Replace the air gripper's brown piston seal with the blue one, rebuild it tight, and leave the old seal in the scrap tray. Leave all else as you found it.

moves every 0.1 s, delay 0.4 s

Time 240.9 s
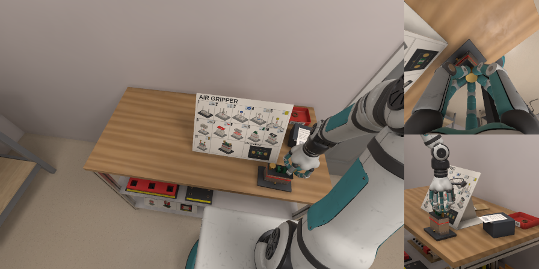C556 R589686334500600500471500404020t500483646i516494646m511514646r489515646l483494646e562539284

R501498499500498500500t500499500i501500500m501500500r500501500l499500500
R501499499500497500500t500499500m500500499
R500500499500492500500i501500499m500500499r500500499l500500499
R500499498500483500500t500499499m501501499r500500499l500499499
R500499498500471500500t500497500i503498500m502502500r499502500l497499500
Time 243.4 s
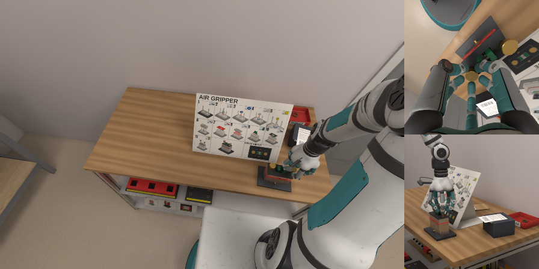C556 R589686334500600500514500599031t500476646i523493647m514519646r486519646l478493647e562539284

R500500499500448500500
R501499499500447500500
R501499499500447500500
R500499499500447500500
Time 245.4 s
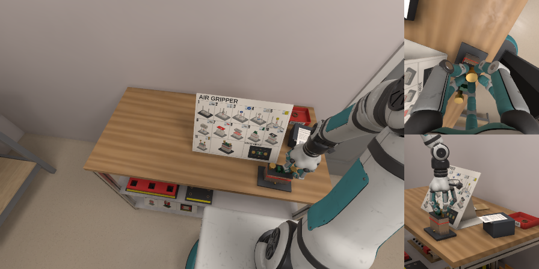C556 R589686334500600500433500426027t500479646i520493647m513517646r487517647l480493647e562538284

R500500499500552500500t500508495i485505491m489486491r510485492l517505491
R500500499500553500500t500512492i479507487m486482486r514481488l522507487
R500499499500554500500i480507488m486483488r513483489
R501499499500554500500i481508488m486485488r512484489l520507488
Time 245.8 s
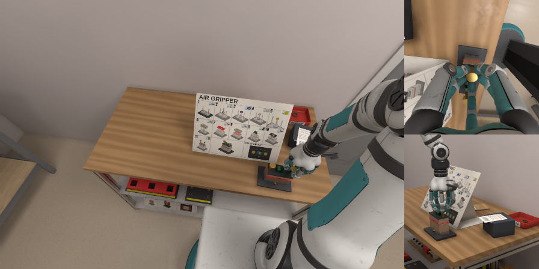C556 R589686334500600500412500453024t500482647i517494648m513517648r488517647l481494648e562538284

R501499499500553500500m485485488
R500499500500553500500l520506488
R500499500500554500500
R501499500500554500500
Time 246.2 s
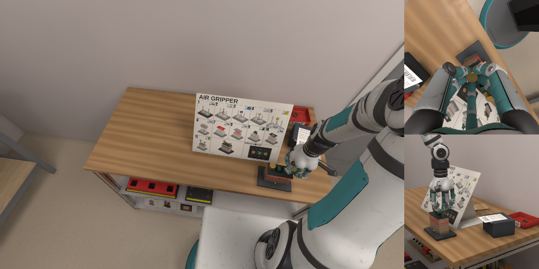C556 R589686334500600500404500529020t500483646i516494646m512514646r490515646l483495646e562539284

R501499500500553500500
R501499500500553500500
R501499500500544500500
R501499500500523500500i481509488m484486488
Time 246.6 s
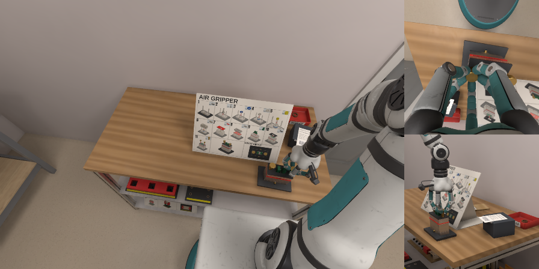C556 R589686334500600500454500589020t500483646i516494646m512514646r490515646l483495646e562539284

hold
hold
hold
R502499500500511500500
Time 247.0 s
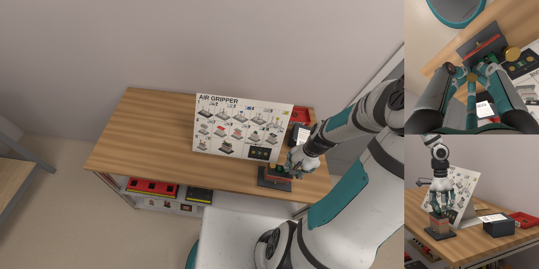C556 R589686334500600500525500597020t500483646i516494646m512514646r490515646l483495646e562539284

R502499500500524500500
R501499500501537500500
R502499500501546500500
R502499500500551500500
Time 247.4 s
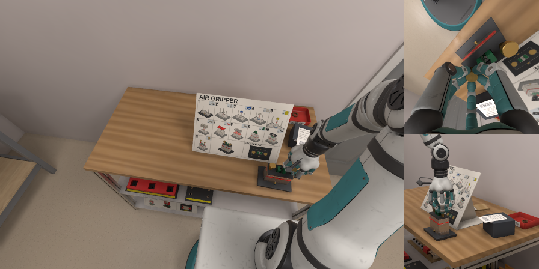C556 R589686334500600500531500595020t500483646i516494646m512514646r489515646l483494646e562539284

R502499500500553500500
R502499500500553500500
R502499500500553500500i482510488m483487488r512485490
R502499500500553500500
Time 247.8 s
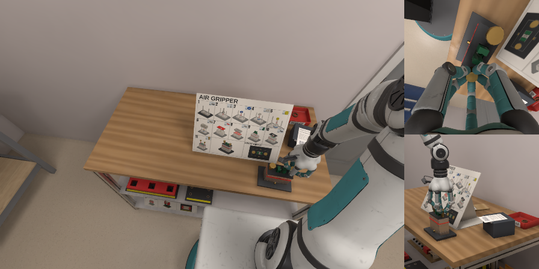C556 R589686334500600500579500561020t500483646i516494646m512514646r489515646l483494646e563539284

R502499499500553500500
R502499499500553499500
R502499499500553499500
R502499499501549500500i483514488r508482489l521503488
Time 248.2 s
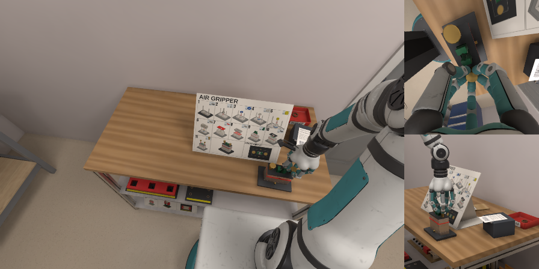C556 R589686334500600500600500497020t500483646i516494646m512514646r489515646l483494647e563539284

R502499499501531500500i484516488m480489487r506481489l521500488
R502499499500513500500i486518489r503479489l522497488
Ri488520489m478492488r502478489l523494488
Ri489521489r501478489l523493488
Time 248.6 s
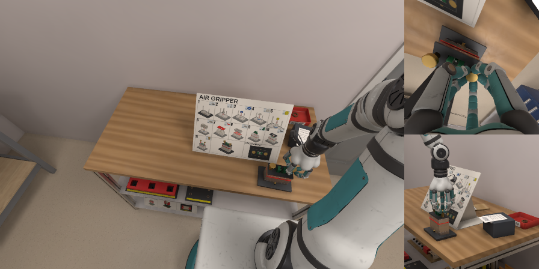C556 R589686334500600500562500422020t500483646i515490646m514513646r494517646l483498646e563539284

Rt500509495i489514492m485491491r504484492l518498491
R502499498500500500500t500503499i497505498m494498498r501494498l507499498
Rt500499500i500499500m501500500r501500500l500501500
Ri501500500m500501500r500501500
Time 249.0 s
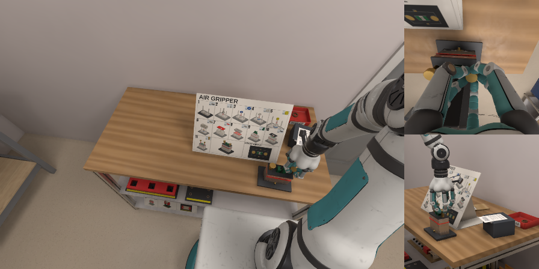C556 R589686334500600500546500411020t500483645i513489646m514511646r494518646l482500646e562539284

Rt500500499m500501499l500500499
Rt500500499i501501499r499501499l500499499
R501499499t500498500i503501500m502503500r498502500l498499499
R500494499t500493500i510501500m503507501r494505500l493495499
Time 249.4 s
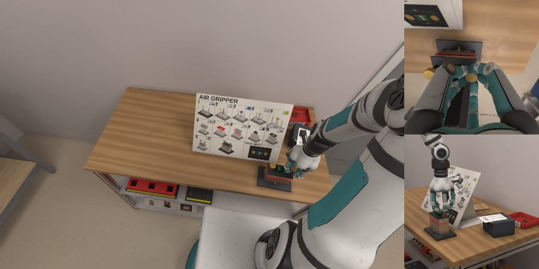C556 R589686334500600500546500411022t500482646i513488646m515511646r494519646l481500647e563539284

R500486498t500488500i515501500m504510501r491506500l489492499
R500475497t500487501i515500501m504512501r489507501l489491500
R500465497t500488501i513499501m505512501r490508501l490493501
R500455495i509499501m504509501r492506501l493496501
R499449493t500496500m503506500r495504500
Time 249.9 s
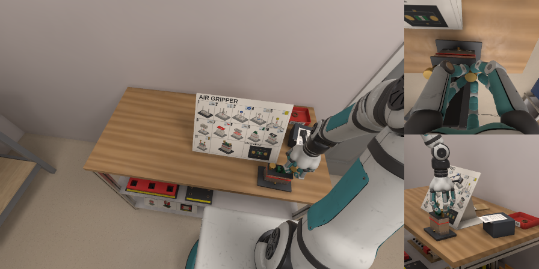C556 R589685334500600500546500411028t500478646i517488646m516515646r492521646l478498646e562538284

R499451492i503500500
R499458492500500500500
R499471492
R500484493
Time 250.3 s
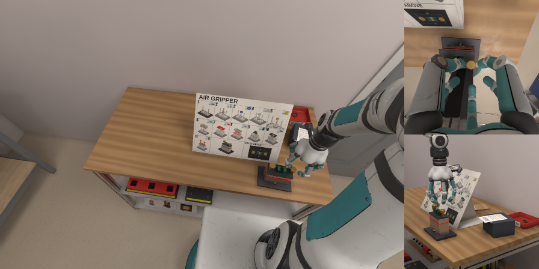C556 R589668332500600500546500411057t500463647i534488647m522529647r479530647l465489647e553533267

R500494496
hold
hold
R501499500
